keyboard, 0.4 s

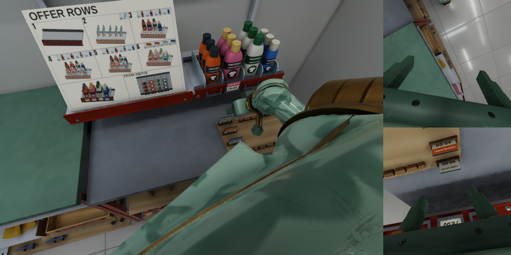R 177 499 412, -14 85 51, -96 -1 -26, 70. L -474 105 -103, -1 100 0, -40 0 -92, 110. Base. Head -41 56. Camera 1455, 0 83 55, 100 0 0

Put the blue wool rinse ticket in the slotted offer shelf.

R> d7 f61 s62
